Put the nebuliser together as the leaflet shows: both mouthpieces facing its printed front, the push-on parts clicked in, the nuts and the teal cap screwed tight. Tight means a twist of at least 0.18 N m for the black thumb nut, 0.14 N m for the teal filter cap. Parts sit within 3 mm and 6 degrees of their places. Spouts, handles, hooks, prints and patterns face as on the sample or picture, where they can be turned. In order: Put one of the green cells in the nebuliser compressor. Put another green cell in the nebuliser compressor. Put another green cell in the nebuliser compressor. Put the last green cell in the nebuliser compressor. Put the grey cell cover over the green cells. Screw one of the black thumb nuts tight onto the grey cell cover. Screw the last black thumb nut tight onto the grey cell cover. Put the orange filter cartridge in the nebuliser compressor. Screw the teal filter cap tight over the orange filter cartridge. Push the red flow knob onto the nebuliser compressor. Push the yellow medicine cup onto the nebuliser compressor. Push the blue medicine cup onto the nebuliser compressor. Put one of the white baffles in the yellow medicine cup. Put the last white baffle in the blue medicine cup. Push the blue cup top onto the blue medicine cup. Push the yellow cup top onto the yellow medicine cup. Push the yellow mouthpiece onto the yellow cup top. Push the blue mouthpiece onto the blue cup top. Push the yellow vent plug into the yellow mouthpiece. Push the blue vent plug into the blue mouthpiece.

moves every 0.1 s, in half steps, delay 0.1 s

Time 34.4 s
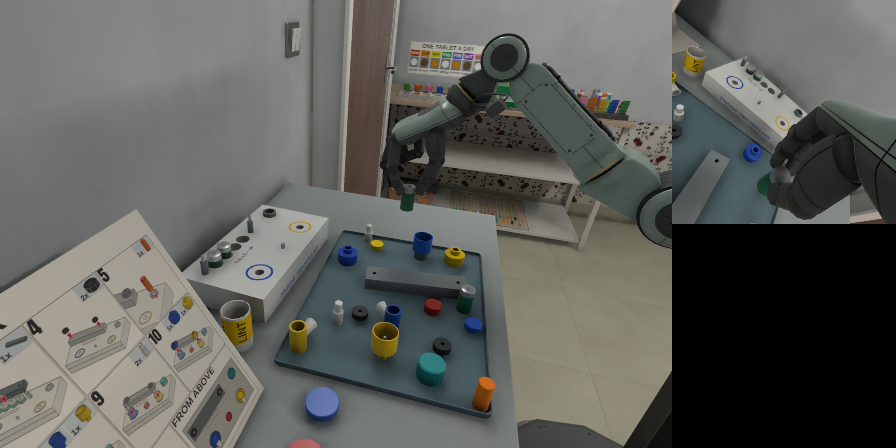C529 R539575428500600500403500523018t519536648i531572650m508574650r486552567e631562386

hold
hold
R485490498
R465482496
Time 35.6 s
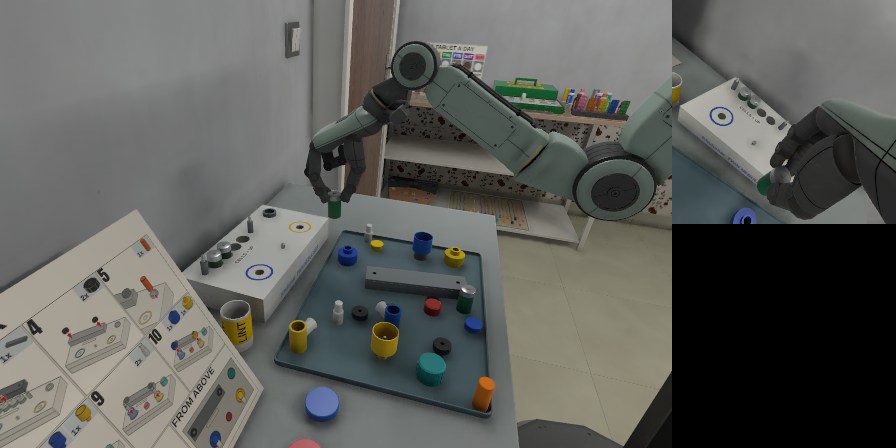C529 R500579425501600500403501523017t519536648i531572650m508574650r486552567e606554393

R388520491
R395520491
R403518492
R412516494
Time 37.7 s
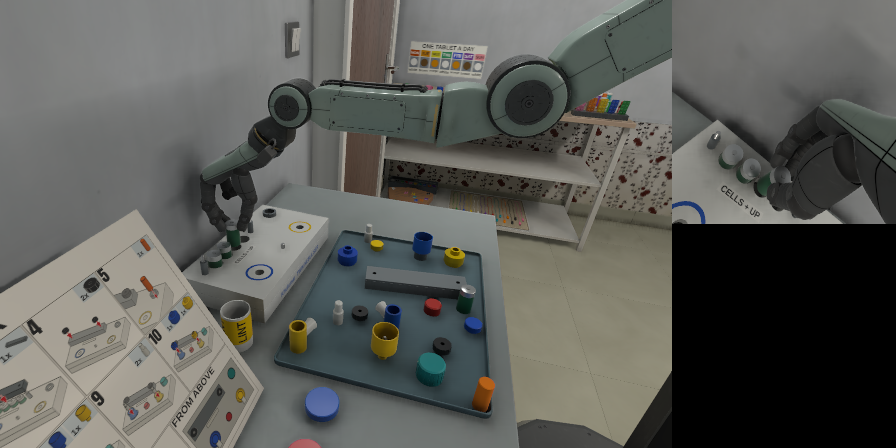C529 R454594421500600500403500523017t519536649i531572650m508574650r486552567e568525397

R499510498
R500514500
R502516499
R500518500
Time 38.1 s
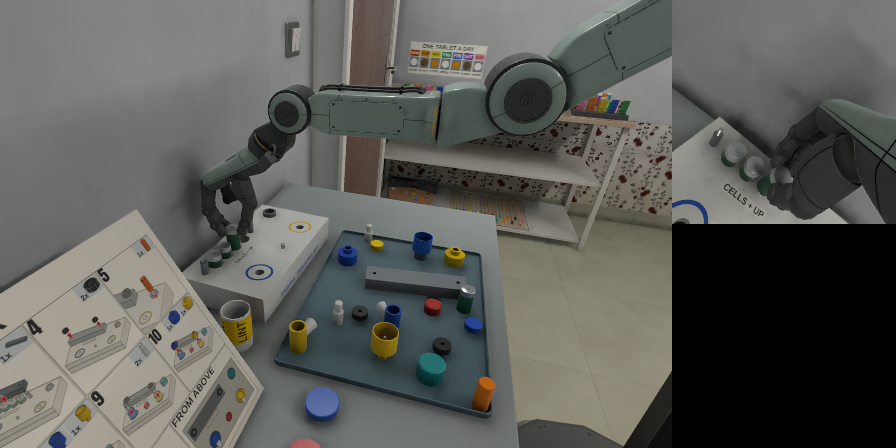C529 R454596421500600500403500523017t519536649i531572650m508574650r486552567e567525397

R500518500
R500516500
R500514500
R500510500
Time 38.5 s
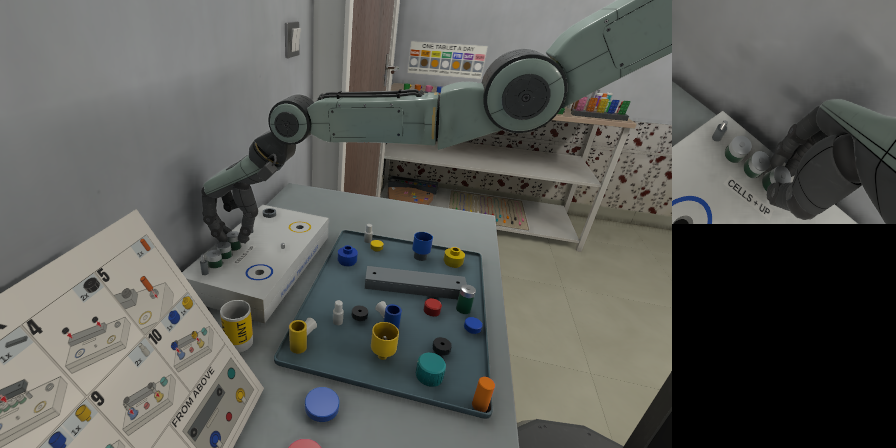C529 R454600421500600500403500523017t519536649i531572650m508574650r486552567e566523398

hold
hold
hold
R500500500500498500500t501506499i499496499m500498499
R500498500500494500500t500499500i500499500m500499500
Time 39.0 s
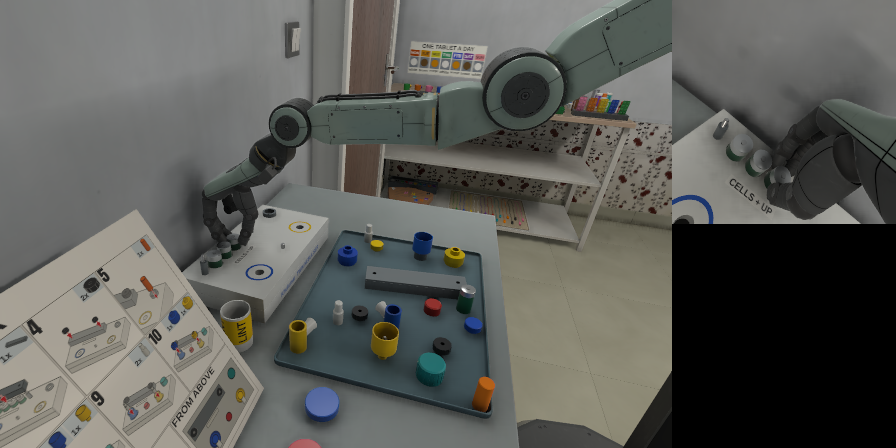C529 R454601420500600500403500523018t519536649i531572650m508574650r486552567e566523398

Ri500501500m500501500
Rm500501500
Rt500500499i500501500m500502500
Rt500499500i500501500
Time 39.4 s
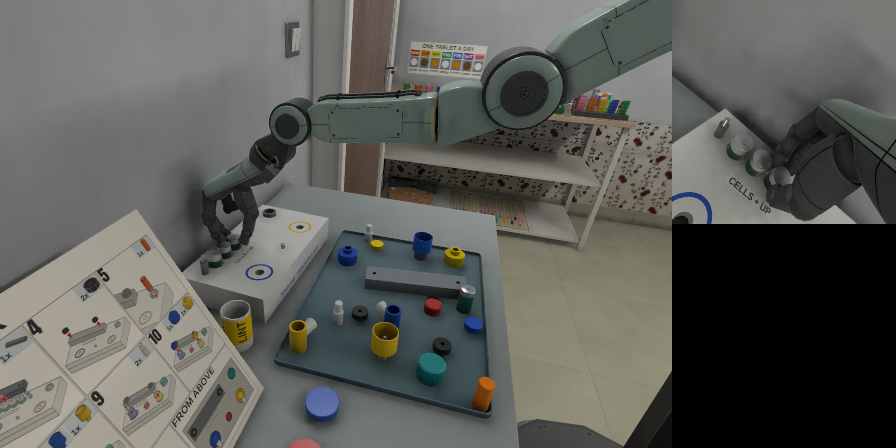C529 R454601421500600500402500520021t519534649i531573650m508575650r486552567e566523398

Rt500495500i500506500m500505500r500500501
Rt501494500i500510499m500507500r500498505
Ri500508500r500496508
Rt501499500r500497508
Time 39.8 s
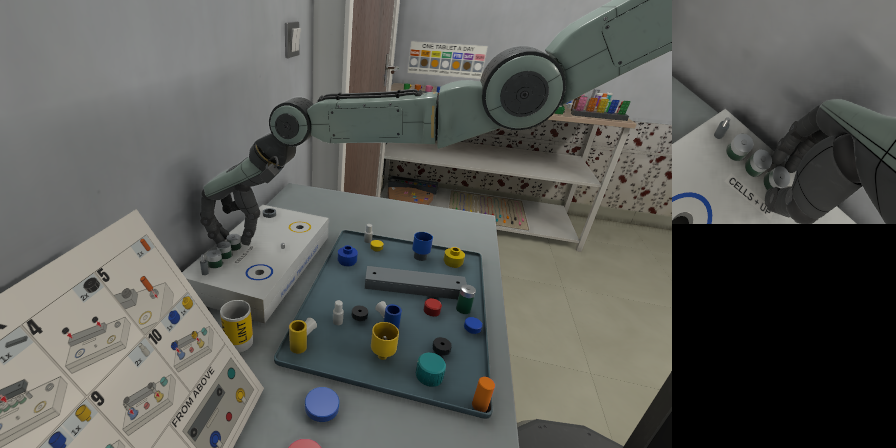C529 R454601421500600500402500520032t519529648i531581650m508581650r486551570e566523398

R500488500r500499507
R500468500t500501500m500501500r500500505
R511460496500498500500
R533470492499494498500
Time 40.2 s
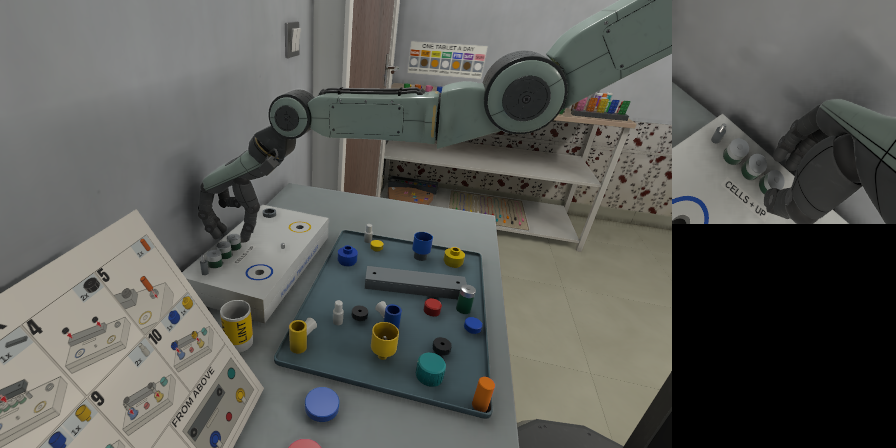C529 R455595420499600500402499520035t520529648i531583650m508583650r486548579e568526398

R547480490499492498500
R557486487500490500500
R570494483500488500500
R578502480499484498500
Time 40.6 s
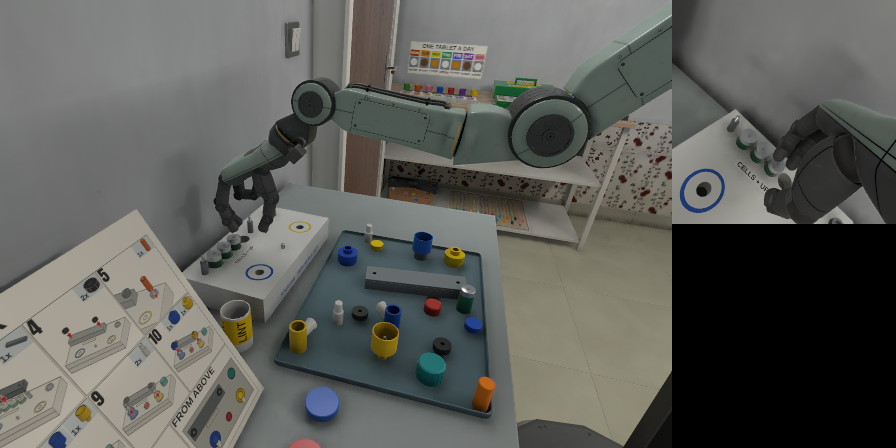C529 R465592418499600501401499514035t520529648i531583650m508583650r486548579e577536396

R588504479499482498500
R602506477499478498500
R613506473497474499500
R620506469497472499500
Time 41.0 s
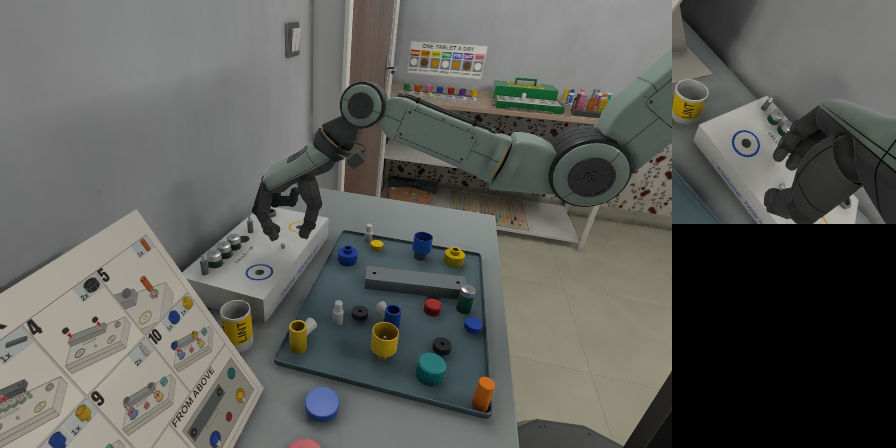C529 R489593412499600500400499497035t520529648i531583650m508583650r486548579e600552392

R625506470499468498500
R627506469499466496500
R627506469499466496500
R625508470499462498500
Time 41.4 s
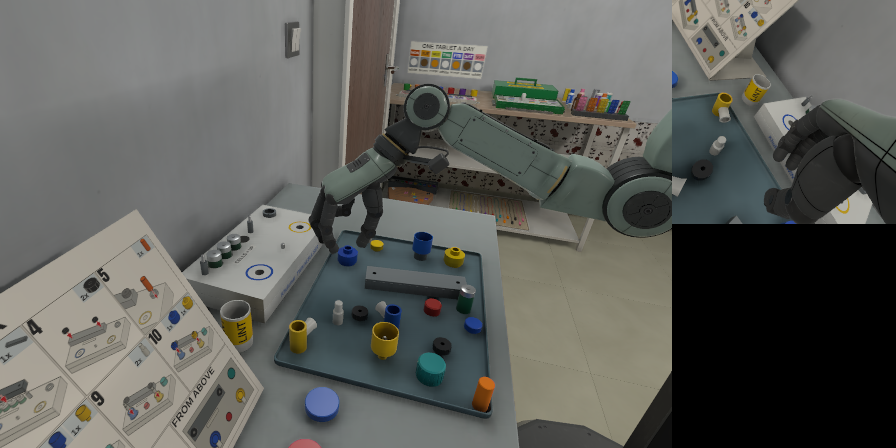C529 R513593406499600500403499476035t520529648i531583650m508583650r486548579e616558389

R621506471499458498500
R611506474499452496500
R603506474499446496500
R604506476499446496500
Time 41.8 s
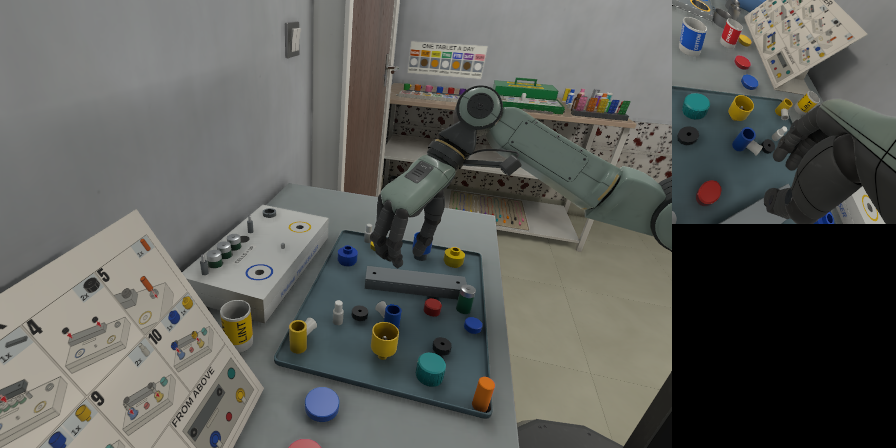C529 R541594400499600501419499441035t520529648i531583650m508583650r486548579e636562383

R604506476499450496500
R594510477499458496500
R576516481499468498500
R548528487499480498500
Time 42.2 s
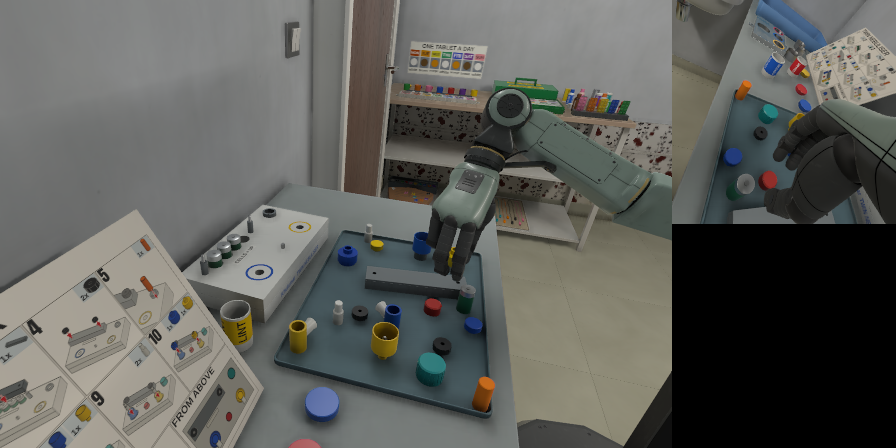C529 R559596395499600501440500420035t520529648i531583650m508583650r486548579e643563379

R524534495499490496500
R506522500
hold
R500500500
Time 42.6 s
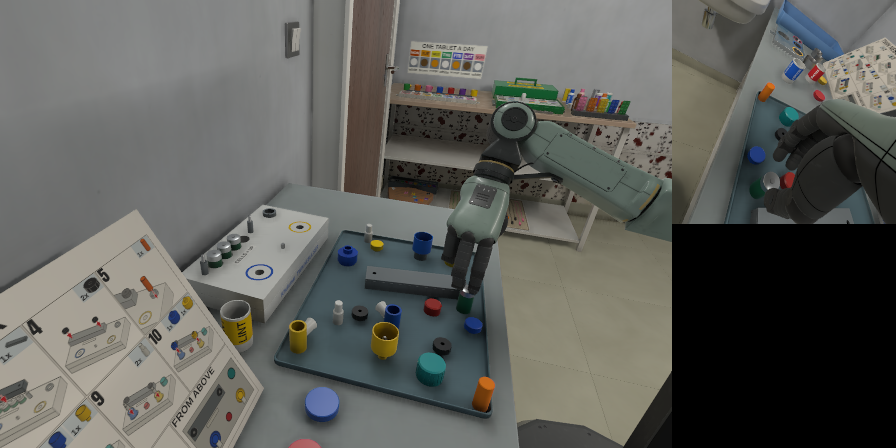C529 R564601394500600500445500416035t520529648i531583650m508583650r486548579e646563377

hold
hold
R500510500
R498520501
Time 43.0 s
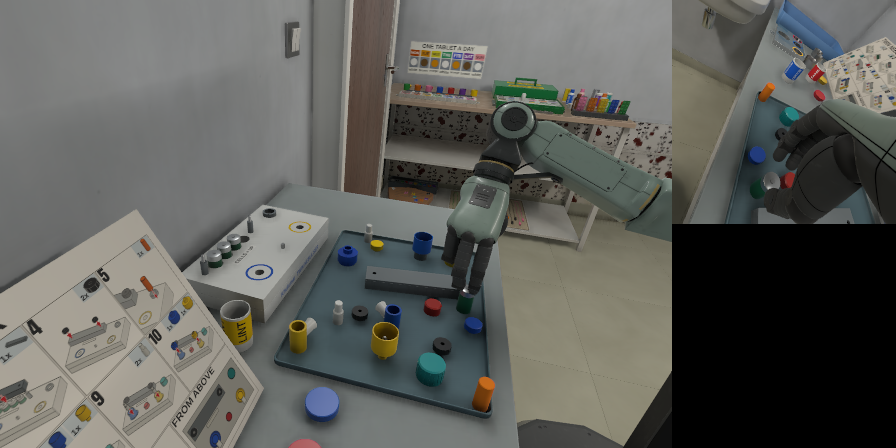C529 R564602394500600500445500416035t520529648i531583650m508583650r486548579e646563376

R499524498
R499522498
R500520500
R500516500
